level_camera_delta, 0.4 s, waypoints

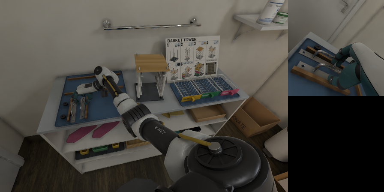R -326 579 498, -39 91 -11, -90 -41 -15, 28, tips 15 25 125, 24 68 126, 7 69 125, -10 40 66, -22 39 60. Base. Head -43 43. Camera 627, 3 72 70, 100 -4 0

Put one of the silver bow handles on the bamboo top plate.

R497507499500500500501t500500500i500501499r500500500l501500499 B500500500 E501499
